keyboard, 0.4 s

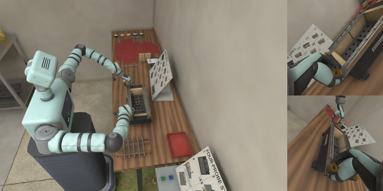R -91 1032 787, 0 100 -2, 36 2 93, 20, tips 12 25 104, 20 57 105, 5 57 105. L -135 1031 1123, -1 100 0, -100 -1 -1, 20, tips 15 -23 104, 20 -55 105, 5 -56 104. Base. Camera 2026, 0 72 70, 100 0 0

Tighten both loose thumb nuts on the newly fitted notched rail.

R> e38 x15 thumb 0 -2 1 index 0 1 0 middle 0 0 1 L> d1 w1 e37 x15 thumb -1 0 0
